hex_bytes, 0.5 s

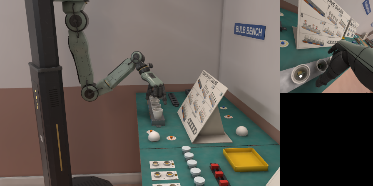R 84 481 1530, 0 100 0, 69 0 -72, 82, tips 19 -12 148, 20 125 148, 8 53 92, -13 49 80. Base. Camera 593, 0 28 96, 100 2 0

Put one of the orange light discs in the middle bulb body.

76D8EC7E28008007E459F7FF85480D8017A78137FE8037E9800800800800800800
